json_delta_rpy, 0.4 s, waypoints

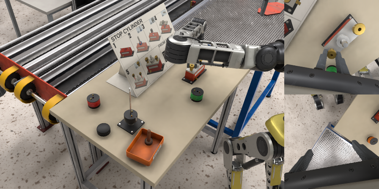R 402 -32 1092, 0 0 -100, 0 100 0, 110. L 332 357 888, 0 0 -100, -31 -95 0, 24. Base. Camera -681 773 1699, 72 -12 -68, -17 -99 0

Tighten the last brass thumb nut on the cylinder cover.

{"right": {"position": {"x": 0.3, "y": 0.1, "z": -0.1}}, "left": {"position": {"x": 1.2, "y": 0.6, "z": 0.1}, "grip": 0.35}, "base": {"forward": -0.2, "left": 0.0, "turn_left": 0.0}}
